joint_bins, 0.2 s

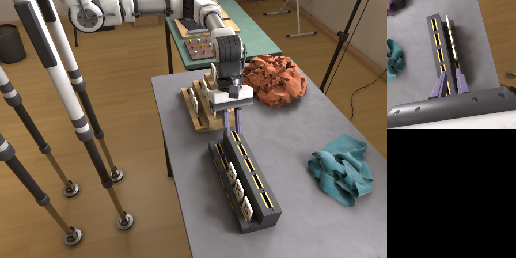R joints -1 87 87 103 95 69 -6, 550 -484 164, -4 -43 -90, -99 11 -1, 22. Torso joints 637. Base. Camera 270 -933 710, 24 65 -72, 94 -34 0

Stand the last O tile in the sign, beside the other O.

105 130 123 143 119 132 137 50 128 128 128 128
